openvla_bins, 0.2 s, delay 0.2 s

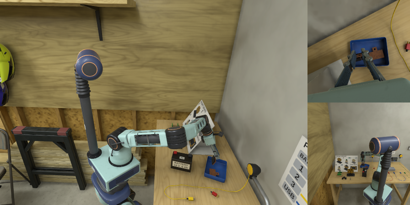R 426 352 1167, 44 85 29, -24 42 -87, 21. Camera 1781, 2 -90 -44

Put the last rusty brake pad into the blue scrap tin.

128 134 131 128 128 128 0
